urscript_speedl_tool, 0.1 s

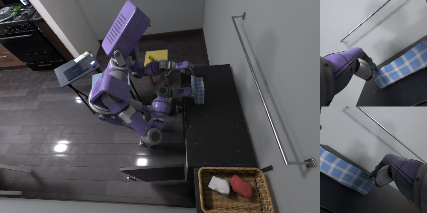R 102 870 597, 63 78 -2, 78 -63 -3, 0, tips 16 39 124, 21 52 126, 4 50 125, -12 51 121. L 110 870 813, 63 78 -3, -78 63 3, 0, tips 15 -39 124, 22 -53 126, 5 -53 125, -12 -56 121. Base. Camera 1750, -13 84 52, 99 15 0

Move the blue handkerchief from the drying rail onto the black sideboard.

speedl(in_tool([-0.005, -0.066, 0.001, -0.06, -0.02, -0.02]), a=5) # right
rq_move(255) # right
set_thumb([0.000, 0.000, 0.000]) # right
set_index([0.000, 0.000, 0.000]) # right
set_middle([0.000, 0.000, 0.000]) # right
set_ring([0.000, 0.000, 0.000]) # right
speedl(in_tool([0.000, 0.066, 0.002, 0.00, 0.00, 0.00]), a=5) # left
rq_move(255) # left
set_thumb([0.000, 0.000, 0.000]) # left
set_index([0.000, 0.000, 0.000]) # left
set_middle([0.000, 0.000, 0.000]) # left
set_ring([0.000, 0.000, 0.000]) # left
set_base([0.000, 0.000, 0.00])
